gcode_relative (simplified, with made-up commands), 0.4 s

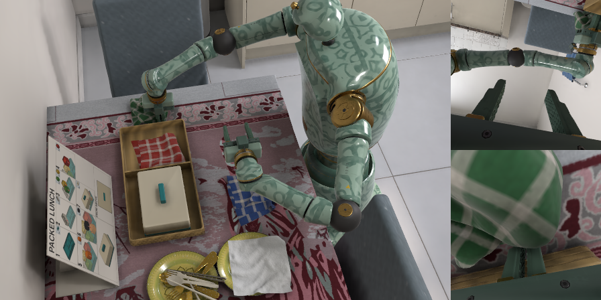R 674 -148 15, 0 1 -100, -100 7 1, 6. L 445 142 249, 1 -100 -9, 100 1 1, 58. Base. Camera 676 1277 1629, -10 -61 -79, -98 19 -1

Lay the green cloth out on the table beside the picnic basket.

T1 G91 G1 X-10.4 Y2.5 Z13.0 A0.4 B-0.5 C0.0 S0.9
